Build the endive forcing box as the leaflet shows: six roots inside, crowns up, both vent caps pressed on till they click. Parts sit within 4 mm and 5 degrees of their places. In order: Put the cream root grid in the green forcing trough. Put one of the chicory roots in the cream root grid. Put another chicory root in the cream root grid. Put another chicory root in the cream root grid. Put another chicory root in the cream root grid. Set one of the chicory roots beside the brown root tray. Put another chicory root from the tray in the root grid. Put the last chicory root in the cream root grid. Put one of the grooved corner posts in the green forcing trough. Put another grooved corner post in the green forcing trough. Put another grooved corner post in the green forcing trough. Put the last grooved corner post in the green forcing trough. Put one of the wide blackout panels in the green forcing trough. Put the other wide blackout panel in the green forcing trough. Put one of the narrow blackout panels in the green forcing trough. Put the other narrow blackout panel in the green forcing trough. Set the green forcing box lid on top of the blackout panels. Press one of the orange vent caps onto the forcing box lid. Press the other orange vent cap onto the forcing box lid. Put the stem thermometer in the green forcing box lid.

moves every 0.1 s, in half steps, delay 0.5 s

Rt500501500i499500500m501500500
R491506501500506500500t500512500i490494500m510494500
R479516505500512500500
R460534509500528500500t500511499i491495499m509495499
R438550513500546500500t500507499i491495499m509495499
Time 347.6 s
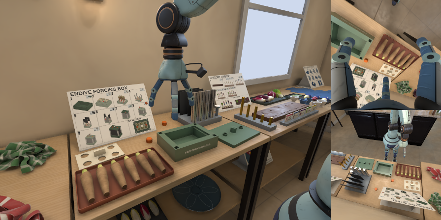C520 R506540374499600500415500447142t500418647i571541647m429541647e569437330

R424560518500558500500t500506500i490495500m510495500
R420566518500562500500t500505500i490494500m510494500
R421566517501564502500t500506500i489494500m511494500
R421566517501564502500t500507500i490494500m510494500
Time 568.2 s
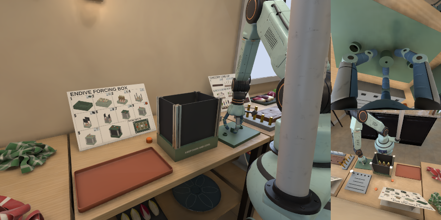C520 R597601458500600500409500459046t500469647i527516647m473515646e592460421

Rt500505500i495497500m504498500
Rt500505500m504498500
Rt500505500i500500499m504498500
Rt500501500m504497500
Rm504497500
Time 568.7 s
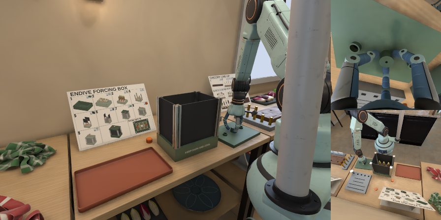C520 R597601457500600500409500459035t500475647i522513647m477513646e592460421

Rt500506497i492495497m506496497
Rt500515493i481489491m515491491
Rt500516493i481489491m516490490
R500500500t500516492i481489490m518489489
Rt500517492i480488489m519488488
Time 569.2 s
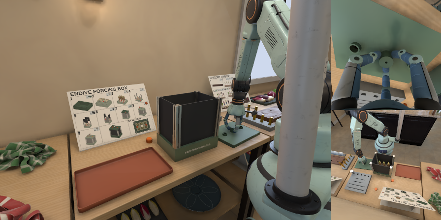C520 R597601458500600500409500459029t500478647i521512646m482511647e592460421

hold
Rm519488489
hold
R500490500
R500474500
R500448500
R499416498t500518492i479488489m520487488
R498398497t500520490i476486486m523486485
R497394495t500522489i474485484m525484483
R495394493t500523487i473484482m527483481
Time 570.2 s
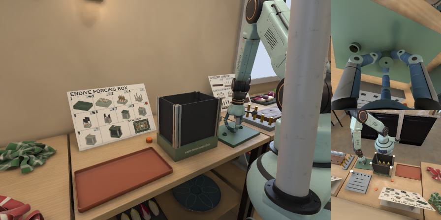C520 R597601457500600500409500459025t500481646i518510646m482510646e592460421

R493394493500502500500
R490396490t500523488
R486394488
R481394487
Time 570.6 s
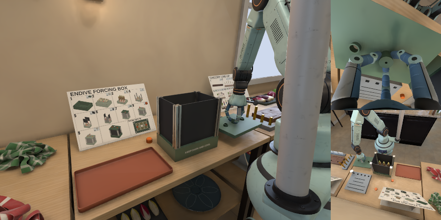C520 R597582457500600500409500459024t500481646i518510646m482510646e592447405

R474398484500502500500
R463406480
R449412473498502501500
R433428469
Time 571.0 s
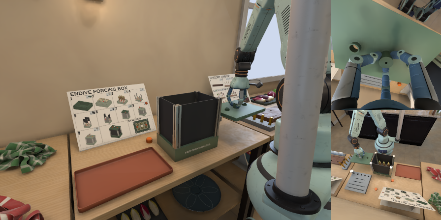C520 R595559455500600500408500460024t500481646i518510646m482510646e591438387

R418448468500502500500
R408466465
R404480465498502501500
R400490466498504501500
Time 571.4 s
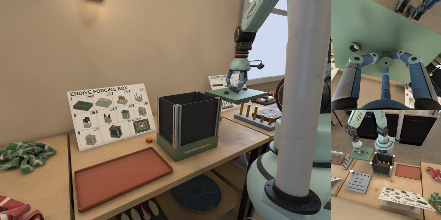C520 R588537450500600501408500461024t500481646i518510646m482510646e590434372

R400496466
R398498467498502501500
R398498467500504503500
R396504468500504503500
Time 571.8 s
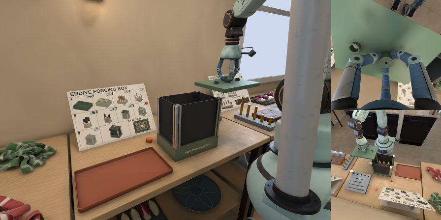C520 R570527443500600501407501462024t500481646i517510646m482510646e591432364

R399516472498504501500
R412530477
R438538483500502503500
R465536488
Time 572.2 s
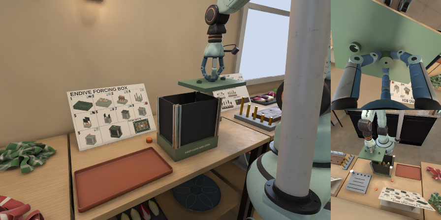C520 R551526436501600500407501464024t500481646i517510646m482510646e591433365

R485526496
R494516499
R498506501500502500500
R500500500
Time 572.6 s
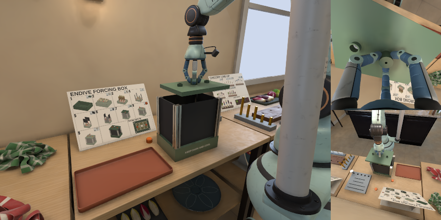C520 R529530429501600500406501467024t500481646i517510646m482510646e584434372

hold
hold
R502498499500498500500
R503500498
